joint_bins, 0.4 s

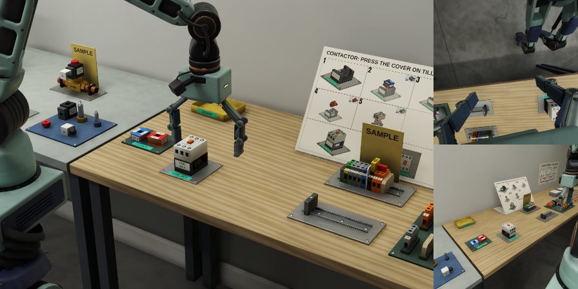R joints 77 15 17 106 -5 60 -58, 233 -392 1006, 0 0 -100, 0 100 0, 138. Torso joints 318. Base. Camera -985 -1056 1713, 79 42 -45, 46 -89 -2

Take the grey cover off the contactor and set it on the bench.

128 127 128 129 128 128 128 255 128 151 87 128
